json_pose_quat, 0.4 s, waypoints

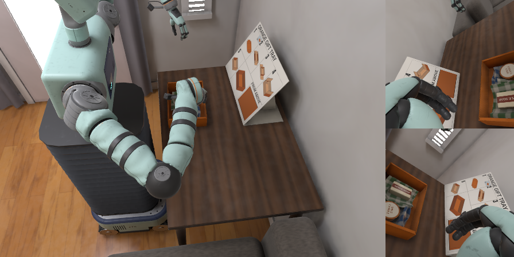R 387 -87 269, 1 0 -100, 47 88 1, 61, tips 12 3 104, 18 76 105, 3 76 106. L 340 330 289, 0 0 -100, -67 74 0, 32, tips 12 -17 105, 18 -62 106, 3 -61 106. Base. Camera 316 -791 1063, 4 61 -79, 100 -8 -1
{"right": {"position": [0.387, -0.087, 0.269], "rotation": [0.005, 0.243, 0.970, 0.003], "gripper": 0.061, "thumb": [0.012, 0.003, 0.104], "index": [0.018, 0.076, 0.105], "middle": [0.003, 0.076, 0.106]}, "left": {"position": [0.340, 0.330, 0.289], "rotation": [0.003, -0.361, 0.933, 0.001], "gripper": 0.032, "thumb": [0.012, -0.017, 0.105], "index": [0.018, -0.062, 0.106], "middle": [0.003, -0.061, 0.106]}, "base": [0.000, 0.000, 0.000]}

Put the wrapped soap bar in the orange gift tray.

{"right": {"position": [0.387, -0.088, 0.272], "rotation": [0.002, 0.243, 0.970, 0.000], "thumb": [0.012, 0.002, 0.104]}, "left": {"position": [0.340, 0.330, 0.292], "rotation": [0.001, -0.361, 0.933, 0.000]}}
